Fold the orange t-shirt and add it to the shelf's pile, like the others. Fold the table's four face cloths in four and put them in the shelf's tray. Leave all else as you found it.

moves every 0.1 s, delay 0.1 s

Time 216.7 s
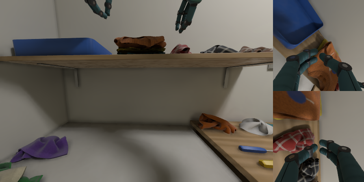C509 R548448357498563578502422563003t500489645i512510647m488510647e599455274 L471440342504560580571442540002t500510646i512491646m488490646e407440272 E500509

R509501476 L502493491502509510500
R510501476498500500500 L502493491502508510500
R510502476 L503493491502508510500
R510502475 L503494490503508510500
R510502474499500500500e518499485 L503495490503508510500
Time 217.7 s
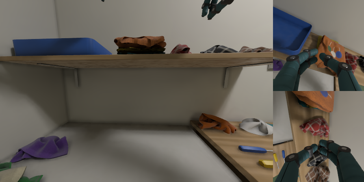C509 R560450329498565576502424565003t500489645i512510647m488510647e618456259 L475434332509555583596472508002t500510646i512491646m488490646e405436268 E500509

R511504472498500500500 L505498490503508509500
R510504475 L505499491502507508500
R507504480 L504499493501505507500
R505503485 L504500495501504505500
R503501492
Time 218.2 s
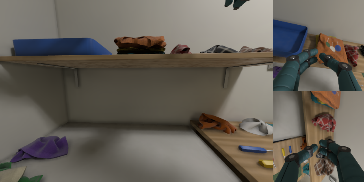C509 R565453315498566575502425566003t500489645i512510647m488510647e624456250 L477433327511553584599487495002t500510646i512491646m488490646e404434267 E500509

L500500499500501501500
R500500500
L500500500
B499500500
B491496500
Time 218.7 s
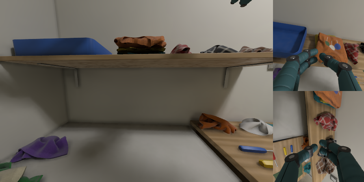C509 R565453314498566575502425567003t500489645i512510647m488510647e625456249 L478433326512553584599488493002t500510646i512491646m488490646e404434267 E500509

B478491500
B464485500
B456482499
B455482499
B462485500
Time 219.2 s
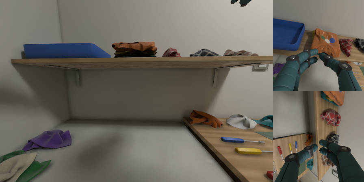C509 R568452306497566575501425566003t500489645i512510647m488510647e627456243 L480432318511552584599489494002t500510646i512491646m488490646e406434259 E500509

B476490500
B491496500
hold
hold
hold
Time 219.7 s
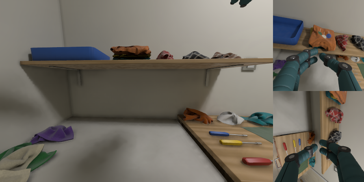C508 R564450315498567574501426567003t500489645i512510647m488510647e624454250 L477431327511553584599488494002t500510646i512491646m488490646e404432267 E500509

hold
hold
hold
hold
hold
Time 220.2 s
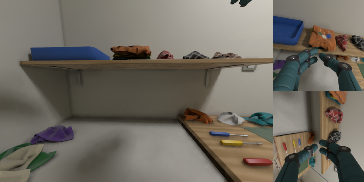C509 R566452314497567575501425567003t500489645i512510647m488510647e626456250 L479433326511553584599488494002t500510646i512491646m488490646e406434266 E500509

hold
E503502
E521512
E551530
E583548
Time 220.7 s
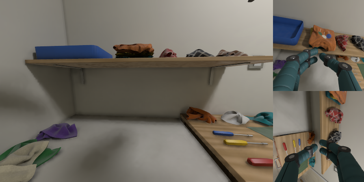C509 R568452312499566575502425566003t500489645i512510647m488510647e627455247 L481432326513553584599488492002t500510646i512491646m488490646e406433268 E505511

E604560
E605561
E586550
E553531
hold
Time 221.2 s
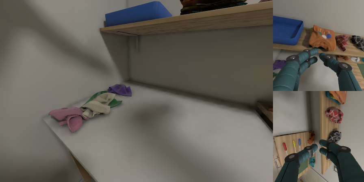C526 R598446271534566567533425558003t500489645i512510647m488510647e620449186 L528426324550553568584488447002t500510646i512491646m488490646e434428307 E533528

hold
hold
hold
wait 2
R500503500498498499500t500495500i500505500m500505500 L498505501499500501500t500505500i500495500m500495500
R500506500497495498500t500486500i500513500m500514500 L495511502499499503500t500514500i500486500m500487500
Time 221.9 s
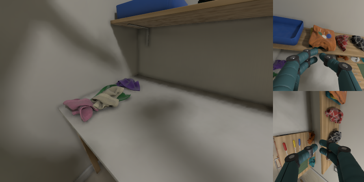C529 R602445262540567563538425555003t500489645i512510647m488510647e616448176 L536425321556553564579488440003t500510646i512491646m488490646e442427312 E534529

R501509500495493498500t500482500i500518500m500518500 L492517504499499504500t500518500i500482500m500482500
R501510500493491497500i500514500 L490521504498499505500
R500511501493489496500 L489524505497498506500
R500512501492488496500 L489526506497498507500
R501513500492488496500 L489526506498498507500
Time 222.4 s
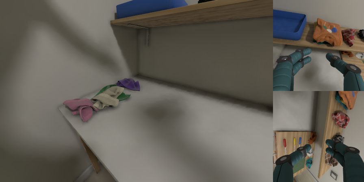C529 R602450263533571562523430568039t500471645i512527647m488527647e616450174 L531436324549560563581493442039t500529646i512473646m488473646e438430314 E534529

R500513500492488496500 L488526506498498507500
R500513500492489496500 L488526506497498507500
R500513501491488496500 L488526506497498507500
R501513501491488496500 L489526507498498507500
R501513501492489496500 L489525507498498507500
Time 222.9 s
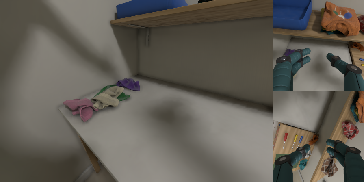C529 R602458263526578556500442581040t500471645i512528647m488528647e617453174 L524451327539569561584502445040t500529646i512472647m488472646e435435316 E534529

R500513501492488496500 L489525507497498507500
R499512501492488496500 L489525507497498507500
R500512501492489496500 L490525507497498507500
R500512500492489496500 L490525507498499507500
R500513500491488496500 L489525507498499507500
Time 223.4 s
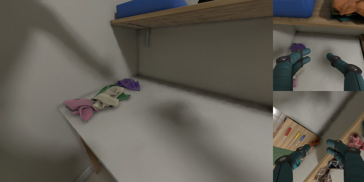C529 R602465263521585549478455586040t500471645i512528647m488528647e617455177 L518465331527576559585510448040t500529646i512472647m488472646e433440318 E534529

R500513501491488496500 L489524507497498507500
R500512501492488496500 L490525507497498507500
R500512501492489496500 L490525507498498507500
R500512501494488497500 L490524507499498507500e498506502
R499512501497486498500 L490524508499497506500e499505501
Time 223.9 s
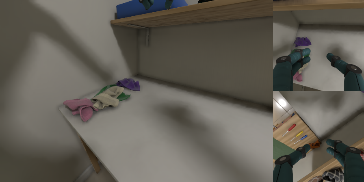C529 R602472263517590540455471584040t500471645i512528647m488528647e618457180 L512479335514581556585519450040t500529646i512472647m488472646e432444319 E534529

R499512500499486498500 L490524508499497506500
R499512500500486498500 L490525508499497507500
R499513500500485498500 L490526509500497507500
R499512501500485498500 L491525509500498507500
R498511501500485498500 L490524509500498507500
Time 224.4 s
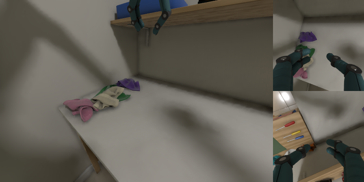C529 R601479263509590542432474569040t500471645i512528647m488528647e618461176 L506493339501583556584529455040t500529646i512472647m488472646e432449321 E534529

R498512501500485499500 L490524509500497506500
R497512501500485499500 L491525509500497506500
R497512501500486498500 L491525510500497507500
R497512501500486498500 L491524510500497507500
R497512501500485498500 L491524510500498507500
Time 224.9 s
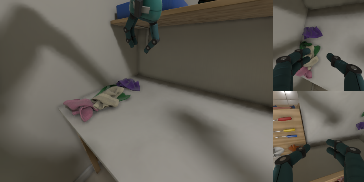C529 R599485264500590544415477547040t500471645i512528647m488528647e618465173 L500506345487583555582540459040t500529646i512472647m488472646e434455322 E534529

R496512501499485499500 L492523510500498507500
R496511501499485499500 L492523510500497506500
R496511502500485498500 L492523509500497506500
R496511502500486498500 L492522509500497507500
R496512501500486499500 L492521509500497507500
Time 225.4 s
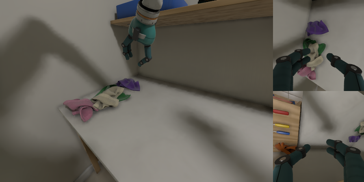C529 R597492264490590542404480521040t500471645i512528647m488528647e619469173 L496519350474580554578550463040t500529646i512472647m488472646e437461323 E534529

R496511501500485499500 L494521509500498506500
R496511502500485498500 L494520509500498506500
R496511502500485498500 L494519508500497507500
R495511502502486499500 L494518508500497507500
R496511502505487500500 L495518508499498506500
